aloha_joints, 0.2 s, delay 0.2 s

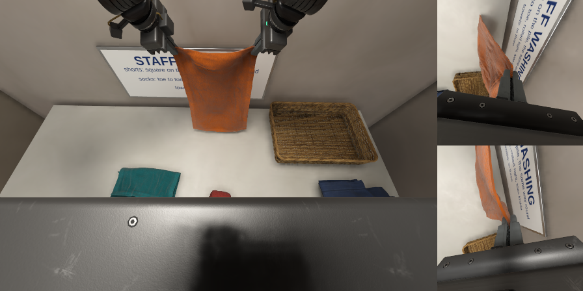R joints 122 23 -118 104 -49 2 79, 610 -113 492, 42 25 -87, 90 0 44, 3. L joints 115 29 -106 104 -60 -1 74, 610 138 494, 42 -25 -87, 90 0 44, 3. Torso joints 941. Base. Head 0 63. Camera 114 0 817, 45 0 -89, 0 -100 0
[2.010, 0.506, -1.850, 1.822, -1.055, -0.015, 1.298, 0.03, 2.126, 0.408, -2.059, 1.824, -0.862, 0.029, 1.386, 0.03, 0.941, 0.000, 0.000, 0.000, 0.000, 1.099]

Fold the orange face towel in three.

[1.974, 0.507, -1.858, 1.824, -1.056, -0.011, 1.298, 0.00, 2.088, 0.407, -2.062, 1.822, -0.860, 0.033, 1.387, 0.02, 0.941, 0.000, 0.000, 0.000, -0.002, 1.098]
